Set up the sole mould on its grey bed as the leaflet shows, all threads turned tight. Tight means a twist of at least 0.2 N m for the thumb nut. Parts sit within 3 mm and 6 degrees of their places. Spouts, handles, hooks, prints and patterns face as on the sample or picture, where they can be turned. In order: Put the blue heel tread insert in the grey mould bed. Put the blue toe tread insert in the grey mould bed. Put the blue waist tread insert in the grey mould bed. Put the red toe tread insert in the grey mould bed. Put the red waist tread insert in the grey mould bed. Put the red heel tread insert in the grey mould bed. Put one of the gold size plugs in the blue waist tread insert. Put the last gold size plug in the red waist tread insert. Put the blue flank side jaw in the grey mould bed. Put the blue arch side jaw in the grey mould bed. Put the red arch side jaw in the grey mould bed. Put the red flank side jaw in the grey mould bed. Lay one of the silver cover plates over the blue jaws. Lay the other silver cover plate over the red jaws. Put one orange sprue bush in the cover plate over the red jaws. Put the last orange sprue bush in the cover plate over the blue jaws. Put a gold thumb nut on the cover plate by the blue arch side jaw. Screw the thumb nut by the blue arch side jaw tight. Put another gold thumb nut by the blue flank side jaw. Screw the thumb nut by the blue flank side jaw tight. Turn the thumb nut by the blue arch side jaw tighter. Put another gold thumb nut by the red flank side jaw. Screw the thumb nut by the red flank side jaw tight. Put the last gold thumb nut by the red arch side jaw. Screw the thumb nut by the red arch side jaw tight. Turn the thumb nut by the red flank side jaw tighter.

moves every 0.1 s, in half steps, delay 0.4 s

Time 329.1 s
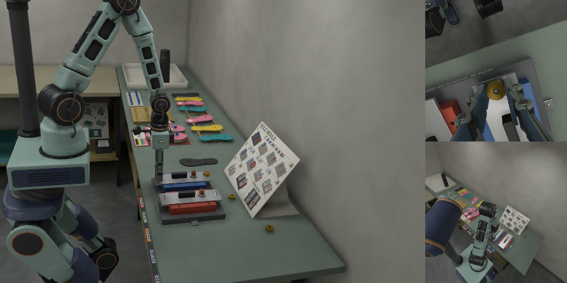C524 R463683581500600501489499599026e433531571

R499498496500540500500
R499498496500562500500
R499498496500588500500
R499498496500600500500
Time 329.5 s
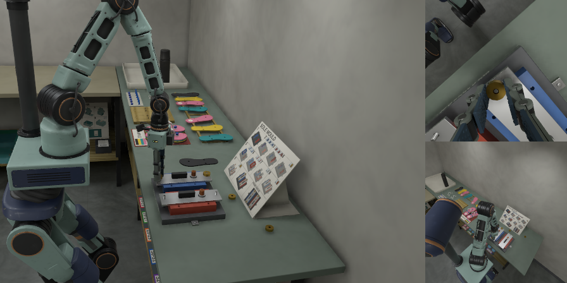C524 R463683581500600500521499598026e432531573

R499498496500604500500
R499498496500604500500
R501498497500596500500
R501498497500560500500
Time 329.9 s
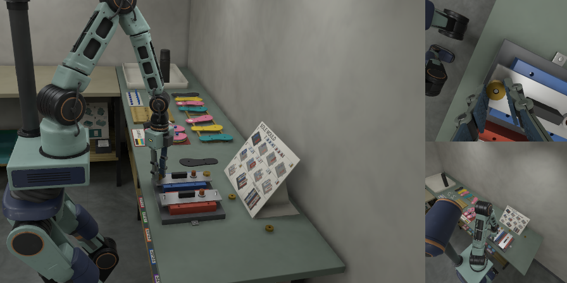C524 R463683581500600500563500577026e429532577

hold
hold
R501498497499500498500
hold
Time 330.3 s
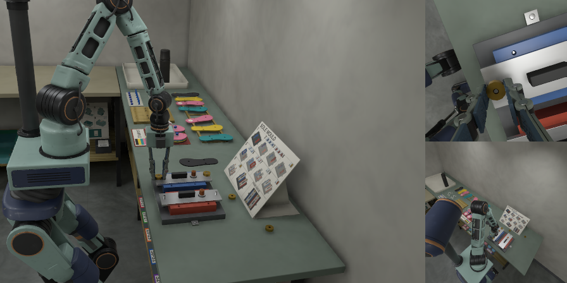C524 R463683581500600501599500513026e425534583

hold
R501498497500458500510
R501498497500414500509
R499498498500398500500
R498500501500400500500
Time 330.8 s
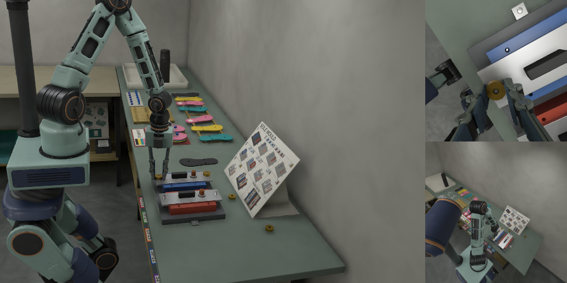C524 R463683581500600501600500503026e425534584

R498500501498398501500
R500500500500398500500
R501500502500400500500
R500500500500400500500
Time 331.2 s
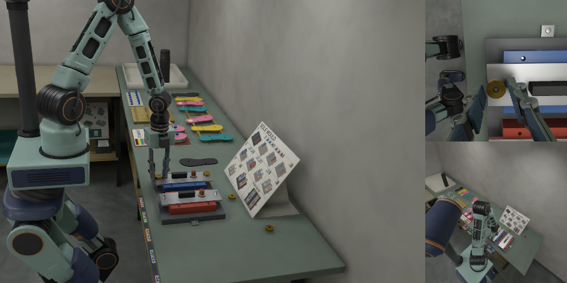C524 R463683580500600501581500558035e428532579

R500500500500400500500
R500500500500398500500
R500500500500402500500
R500500500500402500500
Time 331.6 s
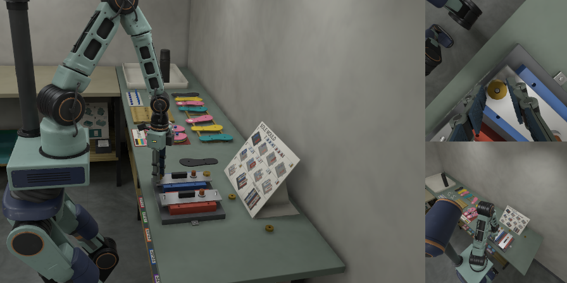C524 R463683580500600500518500598035e432531573

R500500500500400500500
R500500500500398500500
R498500501500402500500
R498500501498400501500
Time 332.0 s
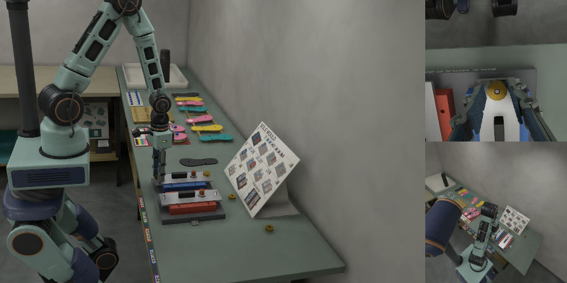C524 R463683580500600501445500584035e435531567

R500500500498398501500
R500500500500400500500
R500500500502400499500e510502481
R500500500500416500489
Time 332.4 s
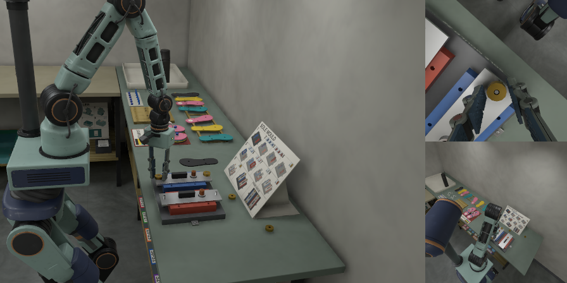C524 R463683580500600501402500522035e439530562

R500500500500486500500
R500500500500562500500
R500500500500598500500
R500500500500606500493
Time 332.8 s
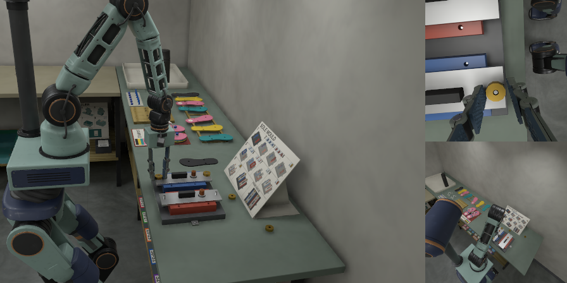C524 R463683580500600501414500450035e442531557

R500500500500606500500
R500500500500604500500
R500500500500604500500
R501500497500606500500
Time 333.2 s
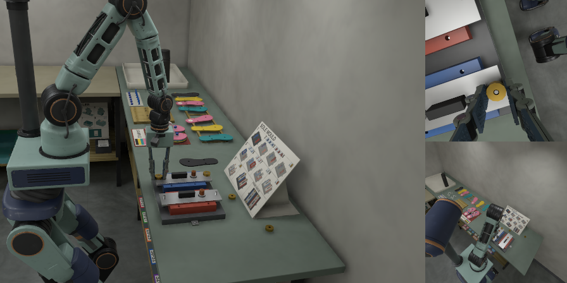C524 R463683580500600501400500490028e440531559

R501500497500606500500
R501500497500604500500
R501500497500602500500
R501500497500604500500
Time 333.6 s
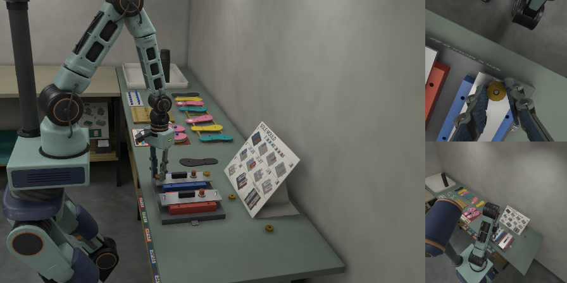C524 R463683580500600500423500564028e437530565

R503500497500604500500
R503500497500604500500
R502500495499604498500
R502500495497604499500
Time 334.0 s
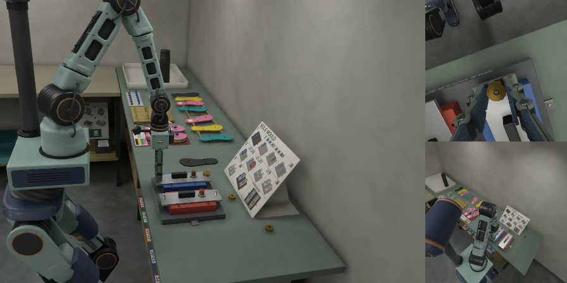C524 R463683581500600501491499600028e434531570

R502500495497602499500
R502500495499602498500
R502498495499604498500
R502498493500604500500
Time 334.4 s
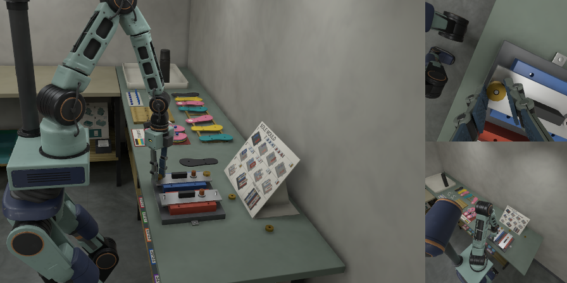C524 R463683581500600501564499576028e430532575

R502498493498604501500
R500498494498604501500
R500498494497604499500
R500498494497604499500
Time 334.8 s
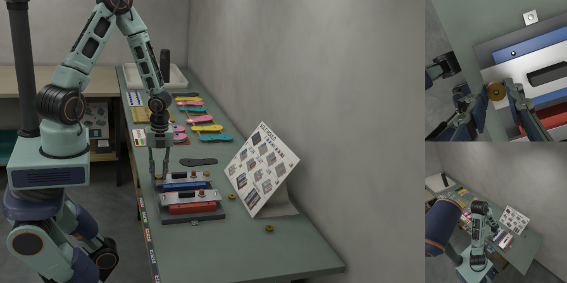C524 R463683581500600501600500509028e426534582

R500498494498604501500
R500498494498590501510
R500498494497518499508
R500498494497440499500e506492487
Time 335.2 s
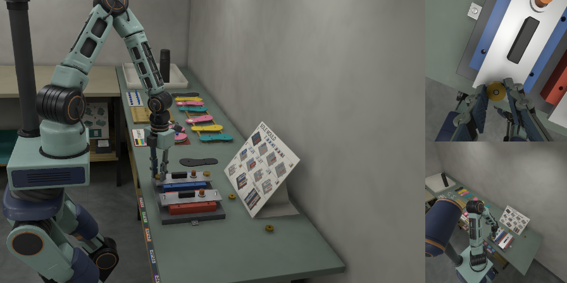C524 R463683581500600501577501436028e421537589

R497498499498402501500
R498502501499394503500
R500502500500396500500
R502500499500394500500
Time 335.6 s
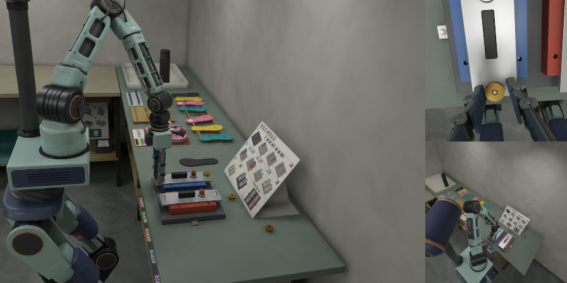C524 R463683580500600500551500414036e418539594

R500498500500394500500
R500500500498396501500
R499500498498396501500
R500500500500396500500
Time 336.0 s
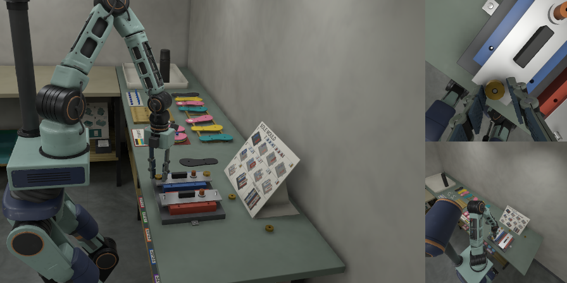C524 R463683580500600501597500475036e422536587

R500500500501398502500
R500500500499396503500
R499500503500396500500e514496480
R500500500500398500500
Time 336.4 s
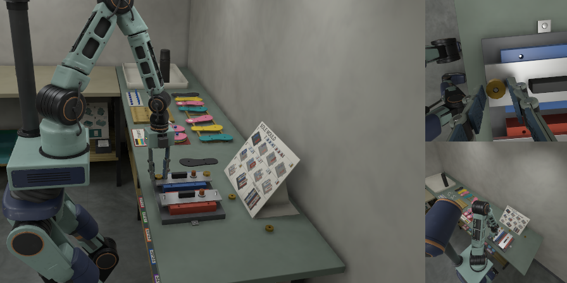C524 R463683580500600500586500551036e427533580

R500500500500396500500
R500500500500396500500
R500500500500398500500
R500500500500396500500
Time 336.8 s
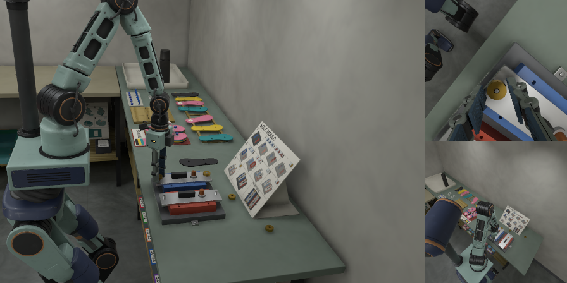C524 R463683580500600501525499597036e431532574

R500500500498398501500
R498500501498398501500
R498500501500398500500
R500500500500400500500
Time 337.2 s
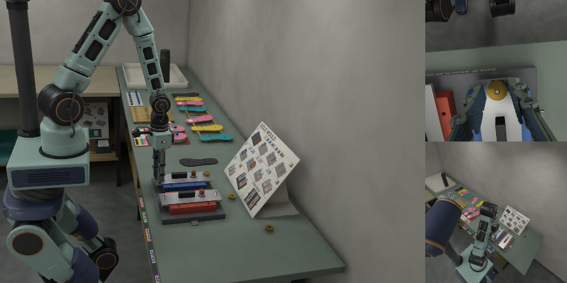C524 R463683580500600501448499586036e435531569

R500500500500396500500
R500502500500398500500
R500502500500398500500
R500500500500402500500
